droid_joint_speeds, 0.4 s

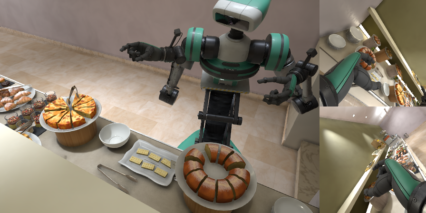R joints 36 17 1 138 126 85 -77, 463 -419 461, 90 -43 4, -43 -88 19, 47, tips 15 4 125, 15 88 125, 6 44 74, -10 40 67, -21 39 59. L joints 27 37 5 142 64 -70 103, 449 101 364, 19 -97 -12, -93 -22 29, 65, tips 15 -6 124, 24 -85 126, 6 -88 125, -10 -40 66, -21 -39 60. Torso joints 203. Camera 1218 -126 809, -78 -18 -60, -23 97 0

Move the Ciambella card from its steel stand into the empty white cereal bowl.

[-0.55, 0.12, 0.01, -0.34, -0.06, -0.80, 0.80, 0.76, 0.000, 0.034, 0.002, 0.000, -0.035, 0.002, 0.000, 0.000, 0.000, 0.000, 0.000, 0.000, 0.000, 0.000, 0.000, 0.00, 0.00, 0.00, 0.00, 0.00, 0.00, 0.00, 0.66, 0.000, -0.034, 0.000, 0.001, 0.021, 0.000, 0.000, 0.035, 0.000, 0.000, 0.000, 0.000, 0.000, 0.000, 0.000, 0.000]
